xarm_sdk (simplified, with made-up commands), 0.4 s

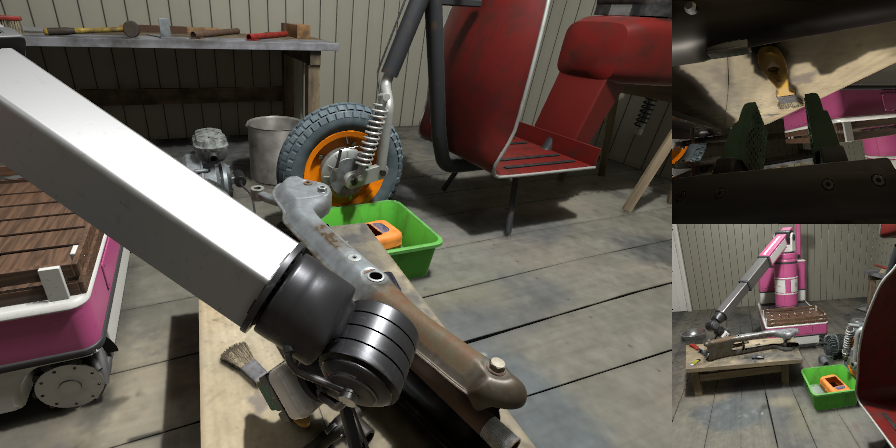R 689 -532 267, -28 58 -76, -90 -44 -1, 37. Camera 615 -859 666, 32 82 -47, 94 -34 4
arm.set_servo_cartesian([688.7, -531.9, 266.5, -179.5, 40.2, -63.5])
arm.set_gripper_position(334)

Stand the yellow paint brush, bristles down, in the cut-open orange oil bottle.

arm.set_servo_cartesian([683.8, -519.5, 240.9, -179.5, 40.2, -63.5])
